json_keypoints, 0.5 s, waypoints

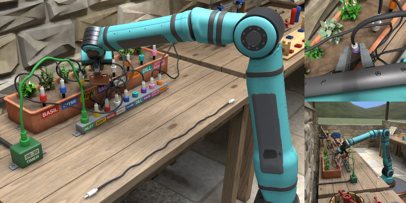R 822 103 953, 55 -44 -71, -62 -78 0, 22. Camera -297 969 1527, 61 -65 -46, -72 -69 1
{"arm": {"points": [755.7, 155.5, 1038.3, 834.7, 119.3, 952.9, 808.7, 86.5, 953.0]}}

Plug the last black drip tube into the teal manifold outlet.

{"arm": {"points": [707.4, 168.5, 1124.1, 788.4, 130.8, 1041.3, 758.7, 102.0, 1035.8]}}
